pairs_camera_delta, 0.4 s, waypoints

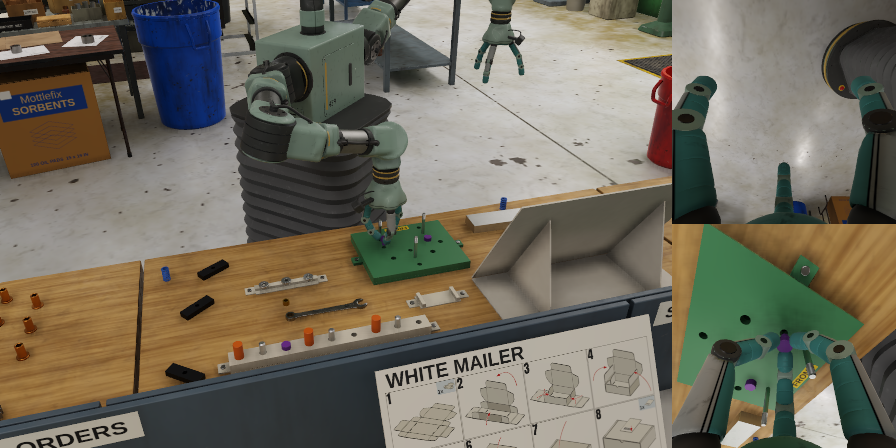R 114 27 1371, 3 85 52, -24 -50 83, 13, tips 0 -14 146, 12 8 146, -12 9 146. L 493 -473 1822, 3 86 52, -52 45 -72, 142, tips 0 82 147, 71 -41 147, -71 -41 147. Base. Camera 788, -3 -86 -52

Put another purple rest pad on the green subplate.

R: position x=-1 y=+10 z=+3 grip=-13 thumb thumb_x=+0 thumb_y=+8 thumb_z=-4 index index_x=-10 index_y=-6 index_z=-5 middle middle_x=+11 middle_y=-5 middle_z=-5 | L: position x=+0 y=+0 z=+0 rotation rx=+0.0 ry=+0.0 rz=-0.1 | base forward=+0 left=+0 turn_left=+0.0
